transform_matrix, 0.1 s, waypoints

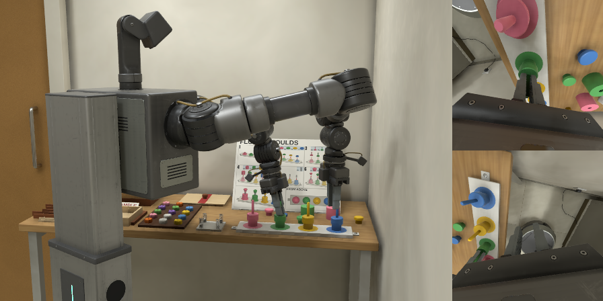R 500 -388 144, 1 0 -100, -59 -81 0, 24. L 538 -166 71, 3 -25 -97, 100 9 1, 8. Base. Camera -869 -1110 574, 75 63 -17, 64 -77 -1
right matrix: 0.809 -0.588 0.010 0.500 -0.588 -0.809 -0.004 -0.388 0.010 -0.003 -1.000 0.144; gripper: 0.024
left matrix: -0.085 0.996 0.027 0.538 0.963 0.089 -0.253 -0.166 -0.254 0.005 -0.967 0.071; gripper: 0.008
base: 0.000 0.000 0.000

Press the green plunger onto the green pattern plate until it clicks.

right matrix: 0.808 -0.589 0.002 0.504 -0.589 -0.808 0.004 -0.389 -0.001 -0.005 -1.000 0.142
left matrix: -0.085 0.996 0.020 0.538 0.965 0.087 -0.247 -0.166 -0.248 -0.002 -0.969 0.073; gripper: 0.000
base: 0.000 0.000 -0.001
